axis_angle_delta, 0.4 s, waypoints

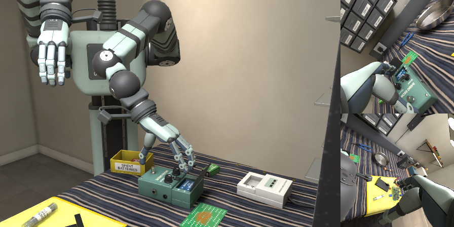R 555 -69 265, 0 0 -100, 100 0 0, 81, tips 13 -10 103, 18 89 104, 3 90 105, -11 90 102. L 593 134 68, 6 5 -100, -61 -79 -7, 81, tips 13 18 99, 18 -95 102, 3 -98 101, -10 -98 98. Camera 1171 50 348, -95 16 -26, 17 99 0

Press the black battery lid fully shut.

right position: 0.0 0.1 0.0; rotation: 0.08 0.92 0.38 0.1
left position: 2.9 2.5 2.9; rotation: -0.79 0.62 0.00 8.4; gripper: 7.8; thumb: 0.0 -1.1 0.5; index: 0.0 1.7 0.3; middle: 0.0 1.1 0.5; ring: 0.0 1.3 0.4
